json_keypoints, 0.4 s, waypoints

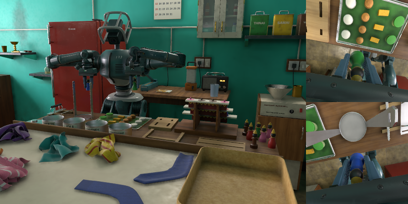R 367 -41 190, 0 1 -100, -1 -100 -1, 34. L 361 287 213, 0 0 -100, 0 -100 0, 34. Base. Camera 1822 936 475, -92 -33 -22, -34 94 1
{"right": {"points": [366.7, -41.2, 309.9, 367.1, -13.4, 190.1, 366.8, -67.6, 189.8]}, "left": {"points": [361.1, 287.1, 332.7, 360.7, 260.0, 212.7, 361.0, 314.0, 212.6]}, "base": [0.0, 0.0, 0.000]}

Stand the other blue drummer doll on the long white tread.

{"right": {"points": [366.7, -41.0, 310.1, 367.0, -30.1, 190.1, 366.9, -50.6, 190.0]}, "left": {"points": [361.1, 287.3, 332.7, 360.8, 276.9, 212.7, 360.9, 297.5, 212.7]}, "base": [0.0, 21.3, 0.000]}
